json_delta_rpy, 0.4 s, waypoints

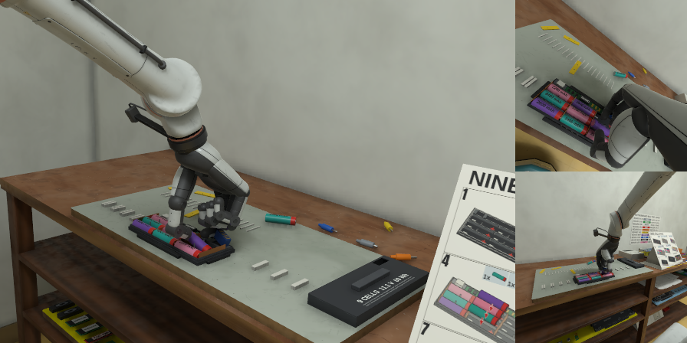R 530 -37 37, -23 3 -97, 97 -10 -23, 11, tips 24 44 154, 24 92 156, 9 62 104, -14 58 93, -31 56 81. Base. Camera -110 -701 437, 74 61 -28, 64 -76 5

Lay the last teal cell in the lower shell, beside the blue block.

{"arm": {"position": {"x": 6.2, "y": 0.0, "z": 28.9}, "rotation": {"roll": 0.0, "pitch": -0.3, "yaw": 0.9}, "grip": 0.07, "thumb": {"thumb_x": -0.1, "thumb_y": -0.3, "thumb_z": 0.1}, "index": {"index_x": 0.0, "index_y": -2.5, "index_z": 0.0}, "middle": {"middle_x": 0.0, "middle_y": 0.2, "middle_z": 2.2}, "ring": {"ring_x": 0.0, "ring_y": -0.1, "ring_z": 0.6}, "little": {"little_x": 0.9, "little_y": -0.1, "little_z": 2.6}}}
